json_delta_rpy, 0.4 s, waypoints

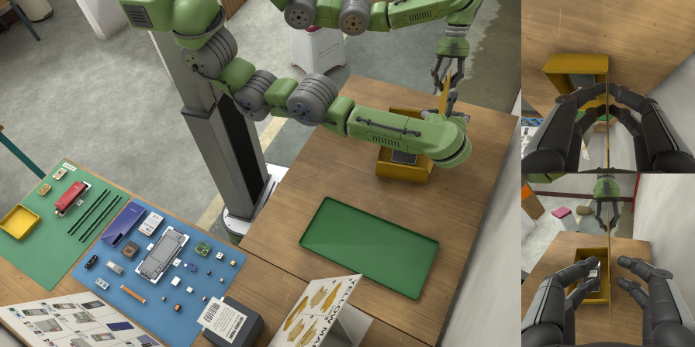R 670 -108 287, -3 81 -59, 100 4 0, 25, tips 18 -20 146, 18 21 146, -18 21 147, -18 -20 147. L 659 150 166, 3 -50 -87, 100 4 0, 0, tips 18 5 147, 18 -8 147, -18 -7 147, -18 7 146. Base. Camera 636 -896 1128, -35 48 -80, 91 37 -17

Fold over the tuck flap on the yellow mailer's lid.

{"right": {"position": {"x": -0.9, "y": 0.0, "z": -0.3}, "grip": 0.21, "thumb": {"thumb_x": 0.0, "thumb_y": 0.2, "thumb_z": 0.2}, "index": {"index_x": 0.0, "index_y": -0.1, "index_z": -0.1}, "middle": {"middle_x": 0.0, "middle_y": 0.1, "middle_z": 0.0}, "ring": {"ring_x": 0.0, "ring_y": -0.7, "ring_z": -0.4}}, "left": {"position": {"x": -1.8, "y": 0.4, "z": 2.0}, "rotation": {"roll": -0.1, "pitch": 0.0, "yaw": 0.0}, "thumb": {"thumb_x": -0.1, "thumb_y": -16.4, "thumb_z": -9.3}, "index": {"index_x": 0.0, "index_y": 23.0, "index_z": -13.0}, "middle": {"middle_x": 0.0, "middle_y": 23.0, "middle_z": -12.1}, "ring": {"ring_x": 0.0, "ring_y": -20.4, "ring_z": -11.6}}, "base": {"forward": 0.0, "left": 0.1, "turn_left": 0.0}}
